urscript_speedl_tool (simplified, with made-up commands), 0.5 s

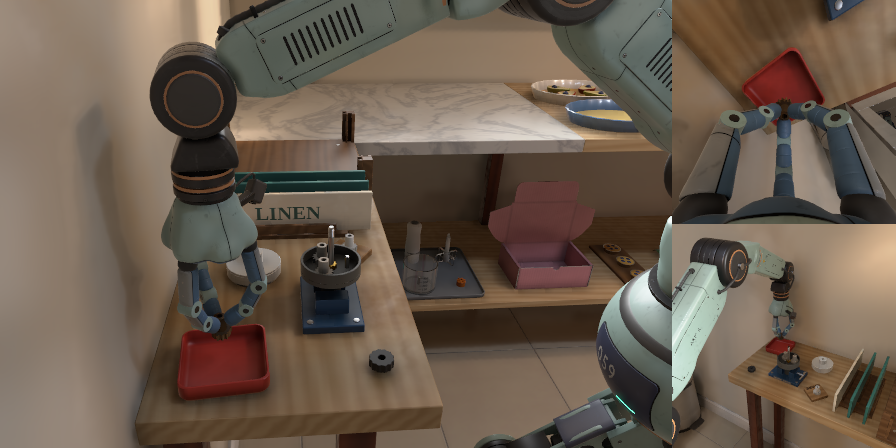R -125 378 493, 0 100 0, 58 0 -81, 9, tips 0 -12 146, 12 7 145, -10 5 146. Base. Camera 456, 1 47 88, 100 -1 0

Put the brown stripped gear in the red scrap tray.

speedl(in_tool([0.000, -0.001, 0.044, 0.00, 0.00, 0.00]), a=5)
rq_move(255)
set_thumb([0.000, 0.000, 0.000])
set_index([0.000, 0.000, 0.000])
set_middle([0.000, 0.000, 0.000])
set_base([0.000, 0.000, 0.000])
